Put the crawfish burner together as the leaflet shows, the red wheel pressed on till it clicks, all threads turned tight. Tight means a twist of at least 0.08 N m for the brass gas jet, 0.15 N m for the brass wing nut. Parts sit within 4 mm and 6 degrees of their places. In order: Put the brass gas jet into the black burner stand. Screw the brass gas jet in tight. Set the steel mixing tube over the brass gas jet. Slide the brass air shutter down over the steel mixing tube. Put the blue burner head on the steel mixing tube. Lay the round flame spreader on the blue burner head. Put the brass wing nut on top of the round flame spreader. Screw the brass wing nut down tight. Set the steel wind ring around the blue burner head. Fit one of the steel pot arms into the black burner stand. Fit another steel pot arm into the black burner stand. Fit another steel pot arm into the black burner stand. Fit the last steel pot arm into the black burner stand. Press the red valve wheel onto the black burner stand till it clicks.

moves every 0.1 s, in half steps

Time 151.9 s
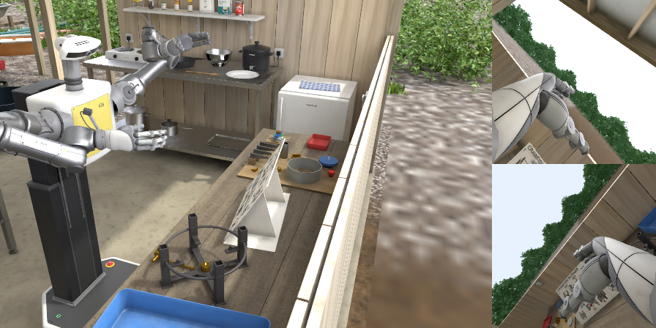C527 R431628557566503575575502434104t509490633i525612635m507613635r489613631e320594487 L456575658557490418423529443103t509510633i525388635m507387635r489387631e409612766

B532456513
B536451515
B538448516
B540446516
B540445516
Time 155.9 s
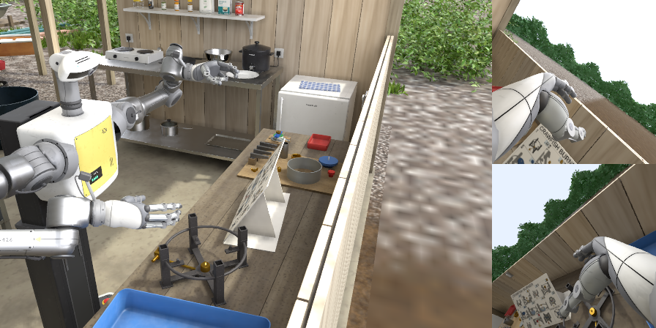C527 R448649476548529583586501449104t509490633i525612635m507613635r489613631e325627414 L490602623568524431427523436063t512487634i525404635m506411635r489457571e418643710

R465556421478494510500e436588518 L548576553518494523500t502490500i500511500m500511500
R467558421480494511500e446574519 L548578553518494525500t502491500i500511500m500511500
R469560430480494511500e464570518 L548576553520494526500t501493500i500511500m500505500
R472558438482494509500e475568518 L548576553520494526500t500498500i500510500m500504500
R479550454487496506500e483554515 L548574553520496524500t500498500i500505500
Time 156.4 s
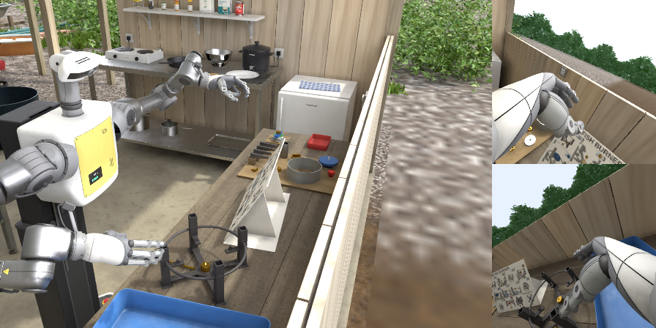C527 R439665457541547578589500454104t509490633i525612635m507613635r489613631e311649419 L504624637562551440425518436039t514477634i525421635m506422635r489457571e411649712

R485542471491498505500e490542512 L548576553520496524500t499500500i500501500
R492530486e497534508 L548578553520496524500t501489498i500505499m500506498r500500498
R497516495e501524504 L548576551520496524500t500499500i500502500m501500500r499500500
R498506498498498500500e504512501 L550574551520496524500t500493499i500504499m500503499r500500499
Re500504500 L550576551520496524500t499504501i500499500m500497501r500500501
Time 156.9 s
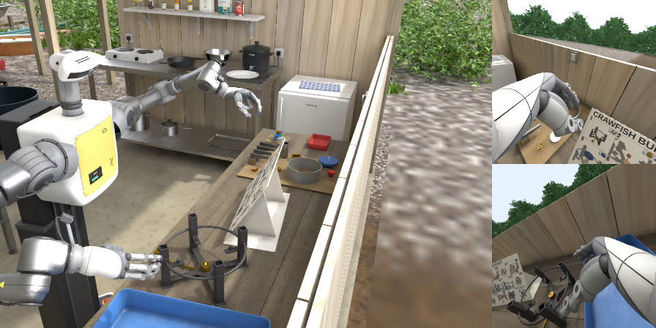C527 R438671454539550577589500455104t509490633i525612635m507613635r489613631e310657421 L517646651550573453423512438029t515471633i525425635m507426635r489457570e410644712

L548576551522498524500
R498498502 L548574551522498524500
L550576551521498522500e538474488
L550576551521498522500t500501500e549498484
L550576551523498522500e556520483
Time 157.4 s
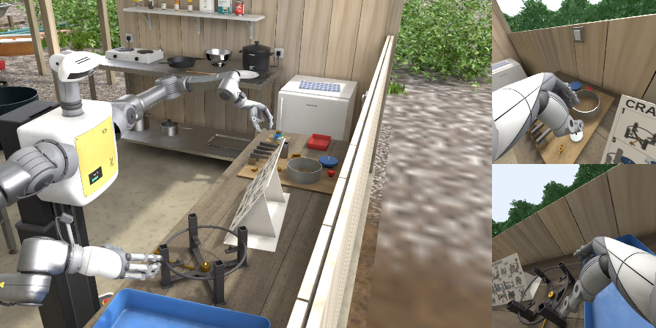C527 R438671454539550577589500455104t509490633i525612635m507613635r489613631e310657421 L530668665532590470421507439035t514475634i525424635m507424635r489457571e418637710

L552576551523498522500e558538479
L551576549521500522500e566546471
L551578547521500522500
L549574545521500520500
L546576542521500520500
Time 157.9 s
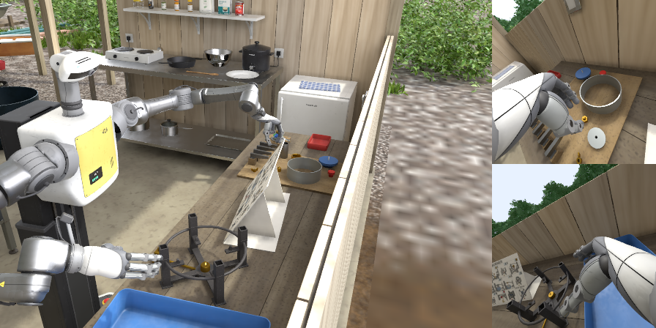C527 R438671455539550577589500455104t509490633i525612635m507613635r489613631e310657421 L543690679512599488420502440035t514475634i525424635m507424635r489457571e433648703

L542574538519500517500
L537570533518500515500
L526558525512500510500
L518544515509500506500
L509526506
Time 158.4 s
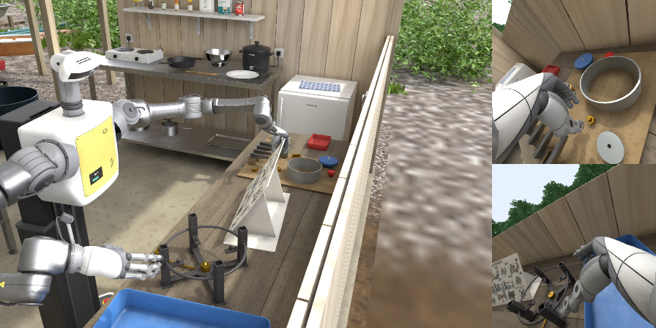C527 R438671455539550577589500455104t509490633i525612635m507613635r489613631e310658421 L550707687500600499419499441035t514475634i525424635m507424635r489457571e444655695

L502514500
L500504500
hold
hold
hold
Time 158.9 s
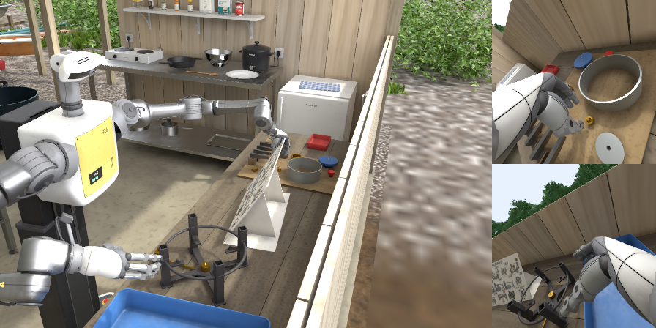C527 R438671455539550577589500455104t509490633i525612635m507613635r489613631e310658421 L551708687500600500420500441035t514475634i525424635m507424635r489457571e445656694

hold
hold
R496498499 L496494499
hold
R496498499
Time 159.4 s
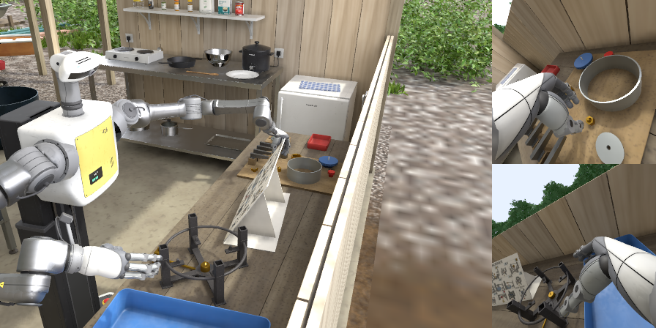C527 R438671454539550577589500455104t509490633i525612635m507613635r489613631e310658421 L551708687501600500420500441035t514475634i525424635m507424635r489457571e445656694

hold
hold
hold
Le506474501
Le508452503
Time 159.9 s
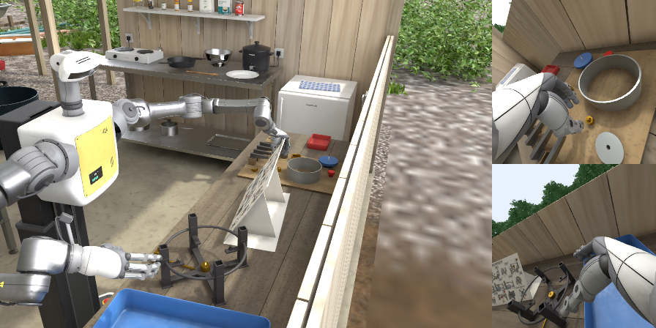C527 R438671454539550577589500455104t509490633i525612635m507613635r489613631e309658422 L551708687501600500420500441035t514475634i525424635m507424635r489457571e445654694

L498496502500500500500e508442503
Le510448500
Le513452496
Le513454494
Le511458494
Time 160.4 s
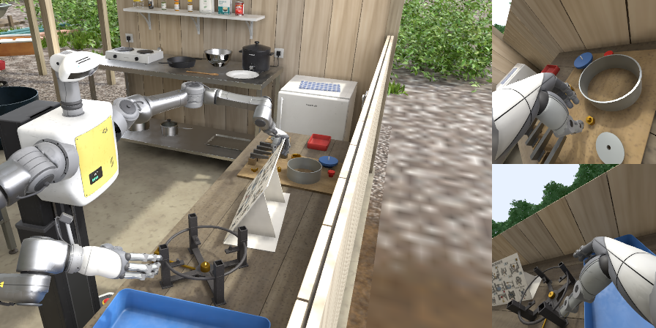C527 R438671454539550577589500455104t509490633i525612635m507613635r489613631e309658422 L551708687500600500420500441035t514475634i525424635m507424635r489457571e447640694

Re502496498 Le512460492
L496498499e512460490
Le510462490
Le515460486
Le517464485
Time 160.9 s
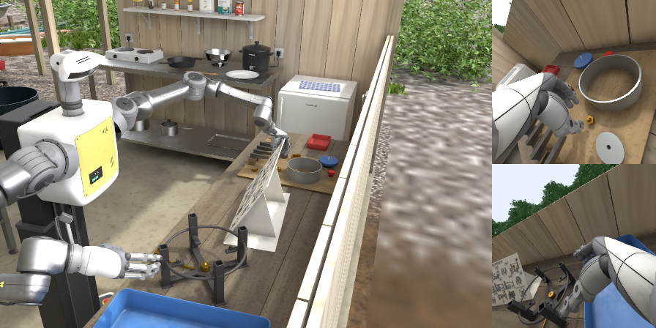C527 R438671454539550577589500455104t509490633i525612635m507613635r489613631e309657421 L551708687500600500419500441035t514475634i525424635m507424635r489457571e449628692

Le517470485
Le515466482
L498498500e516466480
L498498500e518468479
Le515476482
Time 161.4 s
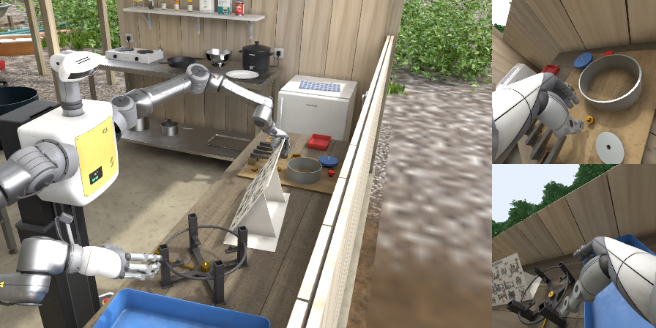C527 R438671454539550577589500455104t509490633i525612635m507613635r489613631e309657421 L551708687501600500419500441035t514475634i525424635m507424635r489457571e452619688

hold
hold
hold
L498516502t500498500m500502500
L498534502500498502500t501495500i500503500m500505500
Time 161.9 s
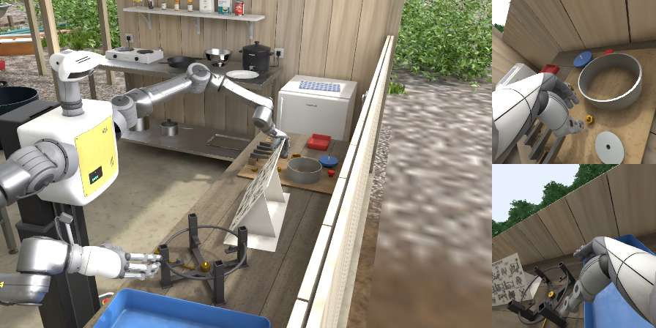C527 R438671454539550577589500455104t509490633i525612635m507613635r489613631e309657422 L551710687500600500419500441034t515474634i525424635m507424635r489457571e454618687

L500544502t501496500
L500544500502498500500i500503500
L498542500t500498499i500500501
L496538499t501489497i500504499m500505498r500500498
L498534500t500500501i500502500m501500500r500500501
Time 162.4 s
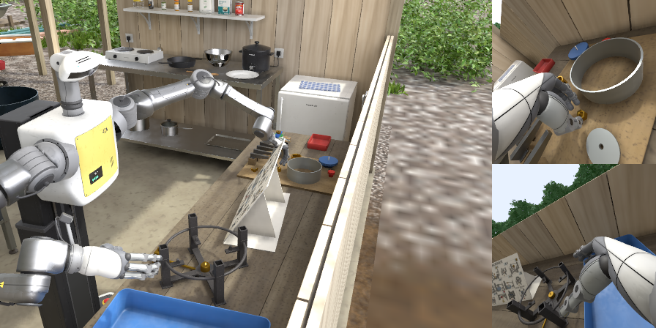C527 R438671454539550577589500455104t509490633i525612635m507613635r489613631e309657422 L551722687499600501420500440020t516465633i525428635m507431634r489457570e457624684

L498530502t500497500i500503500m500502500r500499500
L498520500t499506502i500500501m500497501r500500501
L498512500
Li500499500
Lt500501500
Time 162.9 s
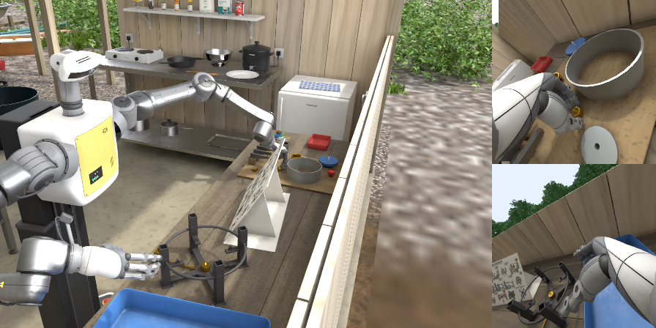C527 R438671454539550577589500455104t509490633i525612635m507613635r489613631e309657422 L551726687499600501420500440025t515470635i526429635m507428635r489457571e459627683

hold
hold
Lt500497500i500502500m500501500
L498500500t501495500i500505500m500505500
Lt501495500
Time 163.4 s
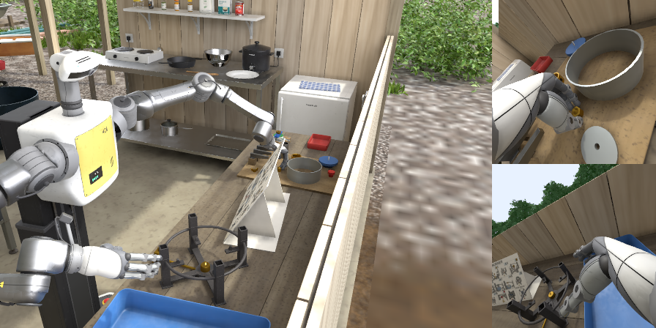C527 R438671454539550577589500455104t509490633i525612635m507613635r489613631e309657422 L551726687499600501420500440019t516467634i526431635m507431635r489457571e459627683

Lt501495500i500505500m500505500
Lt500501500i500501500m500505500
Lt500501500m500505500
Lt500498500i500502500m500501500
Lt501489497i499505498m500502498r500500499
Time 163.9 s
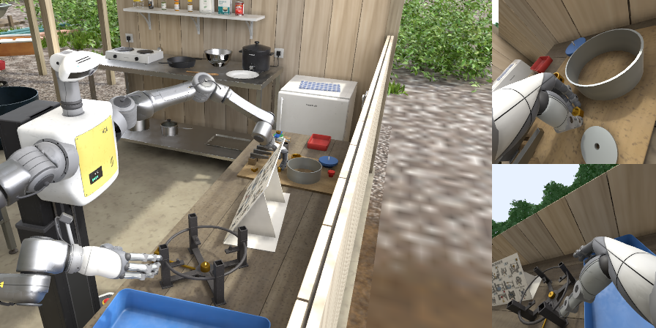C527 R438671454539550577589500455104t509490633i525612635m507613635r489613631e309657422 L551726687499600501420500440016t516467635i526433636m507436636r489457571e459627683

Lt502482495i499508498m500504498r500500497
L498494500t501487496i499507498m500504498
L498470500t501487496i499509498m500504498r500500497
L498438500t501487496i498510497m500505498r500500497
L494410497500498500500t501486496i498511497r500500497e480452511
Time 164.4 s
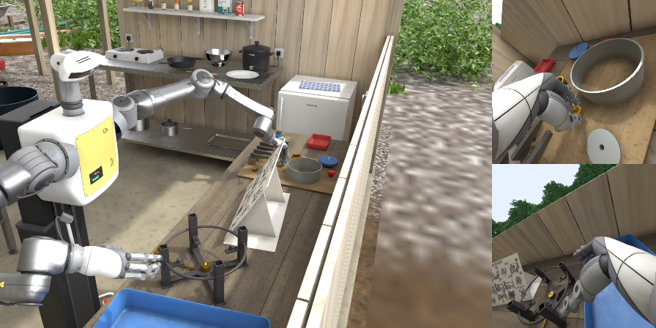C527 R438671454539550577589500455104t509490633i525612635m507613635r489613631e309657422 L551718687500600501420500440011t516463634i526433636m507438634r489457567e457624685

L491392492t501485495i498512496m499505498r500500497e476444512
L481388483500496500500t501483495i498512496m499505498r500499497e469444515
L467394470500492502500t501481493i497513495m499506497r500499497e465446514
L449412453500488502500t502480493i497514495r500499497e463450514
L435432438500486502500t501481493e465458512
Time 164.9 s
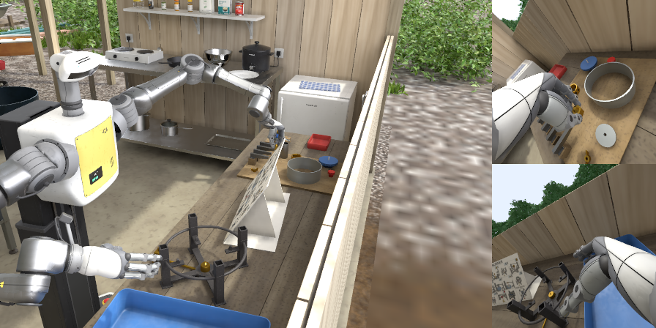C527 R438671454539550577589500455104t509490633i525612635m507613635r489613631e309657422 L542692679500600501425501434010t516462634i526433636m506439634r489455562e448609689

L425456428500484502500t501481493r500499498e474470510
L418476423500482502500t501481493m500505498e483476503
L416488419500480502500t501481493r500498499
L416496419500480502500t501481493
L417498417500480502500t501481493
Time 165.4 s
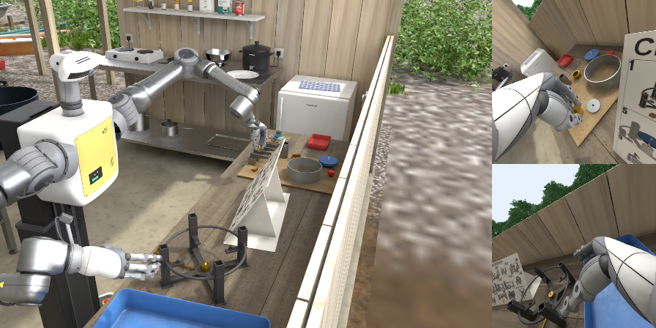C527 R438671454539550577589500455104t509490633i525612635m507613635r489613631e310657421 L521687659501600501437501422010t516462634i526433636m506439634r489453560e443603691

R498498502 L419498415500480502500t501481493
L422498412499480504500t501481493
L426500410499480504500t501481493e543486461
L429500407500480502500t501481493e551484450
L431498403500480502500t501481493
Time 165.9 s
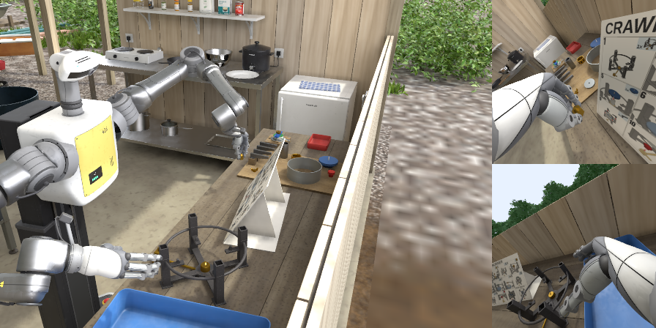C527 R438671454539550577589500455104t509490633i525612635m507613635r489613631e310657421 L501687636501600500452501412010t516462634i526433636m506439634r489453560e450600683

L435498402499478504500t501481493i497515495m500504498
L440498401500478502500t501481493
L444500399500480502500t500481493
L449500396500480502500t500481493e566498400
L451500394500478502500t500481493
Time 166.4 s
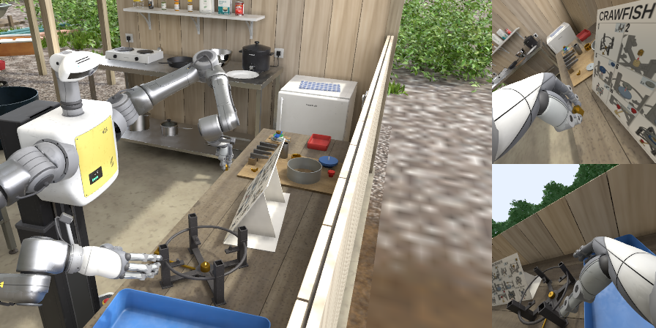C527 R438671454539550577589500455104t509490633i525612635m507613635r489613631e310657421 L487687609500600501470501405010t516462634i527433636m506439634r489453560e467599662

L456498391500478502500t500481493
L460498390500478502500t500481493e550508385
L464500390500478502500t500481493e536490374
L470500389498478502500t500481493e525490374
L474498388498478502500t500481493m500504499e520504384
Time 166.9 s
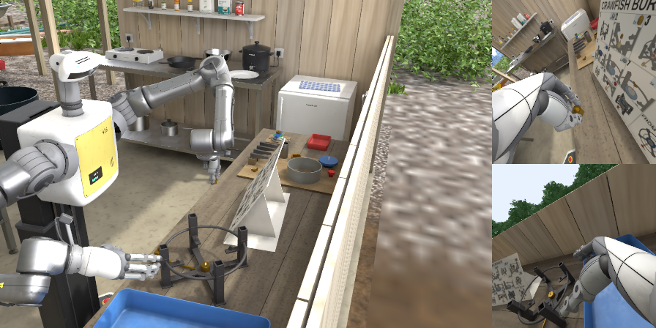C527 R438671454539550577589500455104t509490633i525612635m507613635r489613631e309657421 L477686580500600501490501401010t516462634i527433636m506439634r489453560e477598631

L479498387498478502500t500481493
L483500386498480500500t500481493i497516494
L487500384498480500500t500481493
L489500385498480502500t500481493e492510389
L493500385498480502500t500481493e481500385
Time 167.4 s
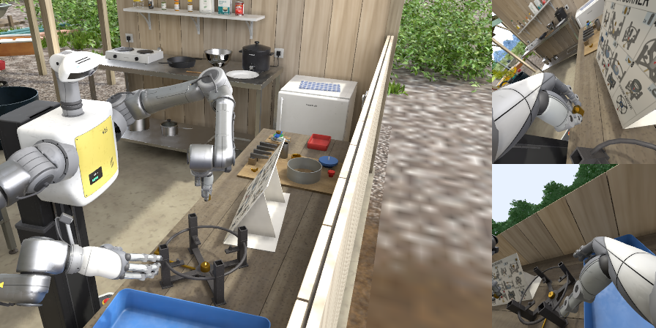C527 R438671454539550577589500455104t509490633i525612635m507613635r489613631e309657421 L474686550499600502509502400010t516462634i527433636m506439634r489453560e479602602

L497500384498480500500t500481493e478510391
L501502387496480497500t500481493
L505508389496480497500t500481493
L504520395498482500500t500481493
L502536403498484500500t500481493
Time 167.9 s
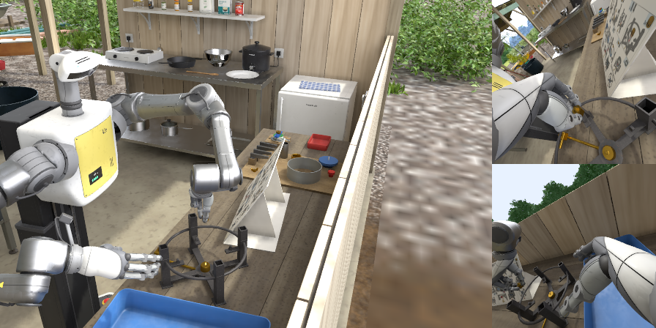C527 R438671454539550577589500455104t509490633i525612635m507613635r489613631e309656421 L475689521499600502526502403010t516462634i527433636m506439634r489453560e472609575

L501554421496486499500t500481493
L500568437496490497500t499481493i496516494
L499578457498492498500t499481493
L496580473t499481493
L498572488t499481493
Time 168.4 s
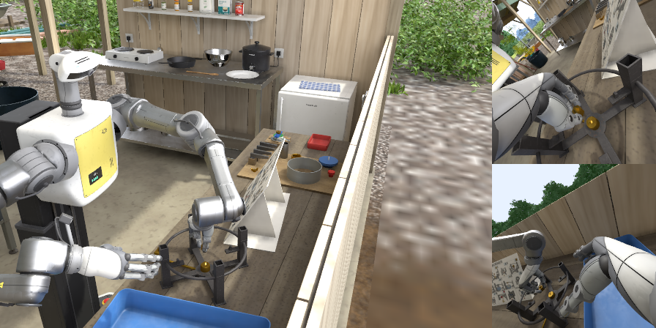C527 R438671454539550577589500455104t509490633i525612635m507613635r489613631e309656421 L475707508499600502533502406010t516462634i526433636m506439634r489453560e466627559

L497558495t499481493
L498536500498498500500t499481493
L498518502t499481493
L498506502t499481493
Lt499482493
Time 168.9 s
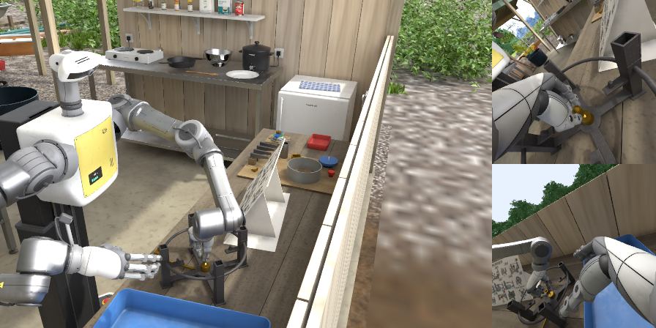C527 R438671454539550577589500455104t509490633i525612635m507613635r489613631e309656421 L475715507499600501534501406010t516462634i526433636m506439634r489453560e464634557

Lt499482494m500503499
Lt499481493
Lt499481493
Lt499481493
L499498506t498481493
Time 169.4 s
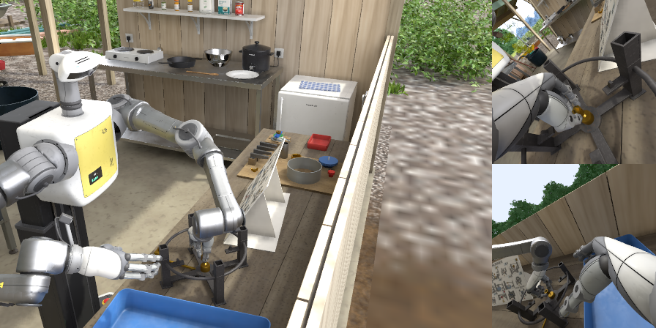C527 R438671454539550577589500455104t509490633i525612635m507613635r489613631e309657421 L475715507499600501534501406010t516462634i526433636m506439634r489453560e464634557

Lt498481493
Lt498481493
L497498504t498481494
Lt498481494
Lt498481494
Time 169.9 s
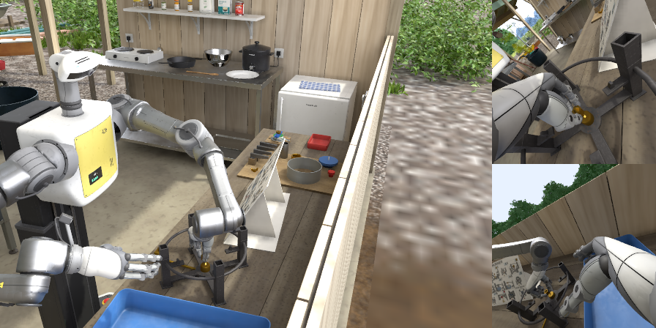C527 R438671454539550577589500455104t509490633i525612635m507613635r489613631e309657421 L475715507499600501534501406010t516463634i526433636m506439634r489453560e465634558

L500500502t498481493
L500502500498500498500t498481493
L500504498t498481493
L500504500t498481493
L500506502t498481493
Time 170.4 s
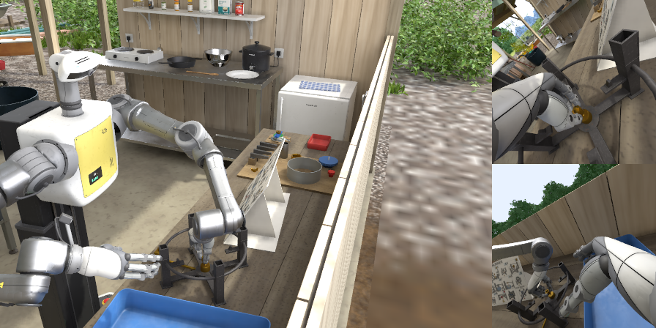C527 R438671454539550577589500455104t509490633i525612635m507613635r489613631e309656421 L475716507500600500534500406010t516462634i526433636m506439635r489453560e464635557

L498508502t497482493
L497510504t497482493
L497510504t497481493
L497506504t497481493
Lt497480493m501502499
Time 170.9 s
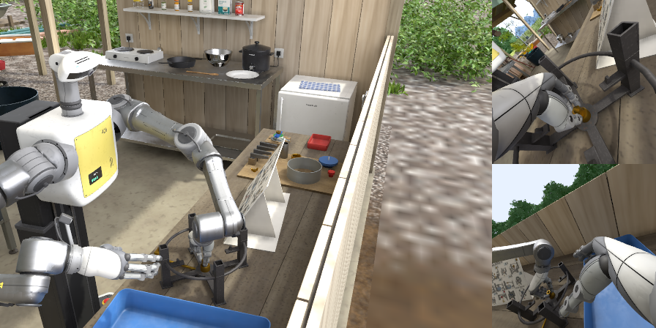C527 R438671454539550577589500455104t509490633i525612635m507613635r489613631e309656421 L475718506500600500534500406010t516463634i525434635m506439634r489453560e464637556

L499500504t497480493
Lt497480493
Lt497480493
L499500504498512500500t497480493
L499500506498532500500t497480493e501500496
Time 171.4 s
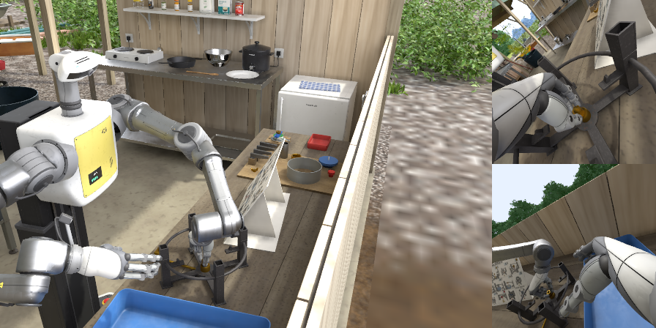C527 R438671454539550577589500455104t509490633i525612635m507613635r489613631e310656421 L475718506500600500528500404010t516463634i525434635m507439634r489453560e464636556

L499500506500560498500t497480493e500496500
Re504504499 L499502504500586498500t497480493m500501500e503488505
L501500504500600500500t497480493
L501500504500606500500t497480493
L502502502500606498500t497480493m500502499e513458520
